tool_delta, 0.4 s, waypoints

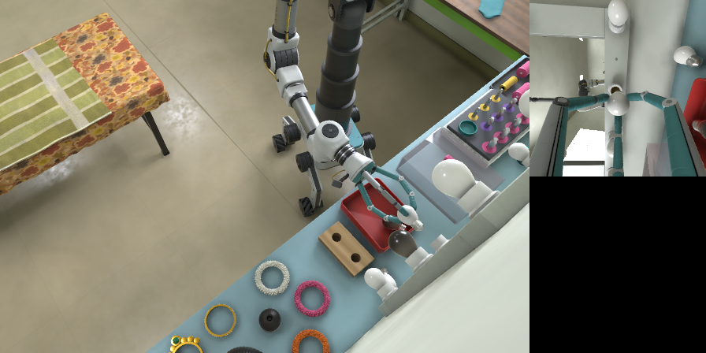R 321 992 415, 62 4 -78, 34 88 32, 38, tips 0 -24 198, 22 13 199, -22 14 199. Base. Camera 1194, -3 88 47, 100 4 0

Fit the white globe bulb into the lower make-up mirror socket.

R496498515504499504485t500513496i479488492m522491493 B500500500
